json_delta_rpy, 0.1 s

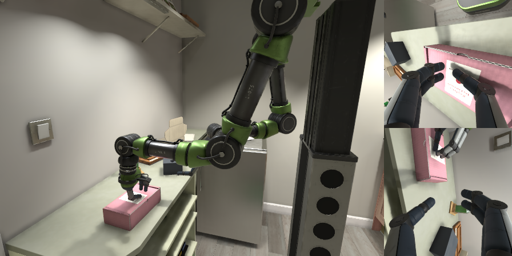R 445 -18 151, 88 27 -40, 42 -4 91, 50, tips 0 -34 145, 12 33 146, -12 33 147. L 547 132 88, 0 -58 -82, 11 81 -57, 15, tips 0 17 146, 12 -15 146, -12 -15 147. Base. Camera 106 834 540, 29 -93 -23, -95 -30 0

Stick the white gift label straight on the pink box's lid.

{"left": {"position": {"x": 8.1, "y": -0.6, "z": 0.6}, "grip": 0.34}}
